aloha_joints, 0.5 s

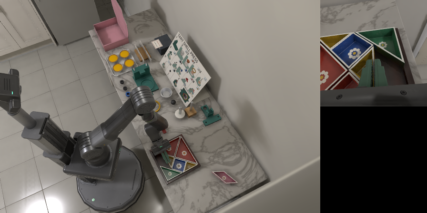R joints -29 55 104 96 -54 158, 475 31 44, 51 -64 -57, -81 -59 -6, 4. Torso joints 480. Base. Camera 524 -374 1549, -9 45 -89, 99 14 -2
[-0.505, 0.957, 1.811, 1.673, -0.950, 2.753, 0.03, 0.480, 0.000, 0.000, 0.000]

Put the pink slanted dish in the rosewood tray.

[-0.501, 0.935, 1.812, 1.685, -0.951, 2.727, 0.16, 0.480, 0.000, 0.000, 0.000]
